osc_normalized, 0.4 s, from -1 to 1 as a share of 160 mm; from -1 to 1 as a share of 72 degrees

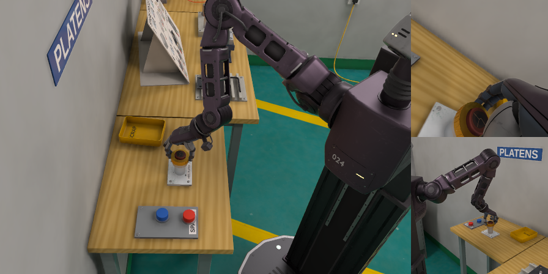R 328 -394 930, -1 0 -100, 60 -80 -1, 48, tips 13 9 105, 20 70 105, 5 70 105, -8 36 47, -19 35 43. Base. Camera 794 210 1758, -49 -52 -70, -77 64 6

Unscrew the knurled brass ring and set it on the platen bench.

[0.000, 0.000, 0.014, -0.002, -0.003, 0.061, 0.17, -0.004, -0.062, 0.019, 0.002, 0.028, 0.000, -0.003, 0.029, 0.009, 0.000, 0.000, 0.000, 0.000, 0.000, 0.000, 0.000, 0.000, 0.000]
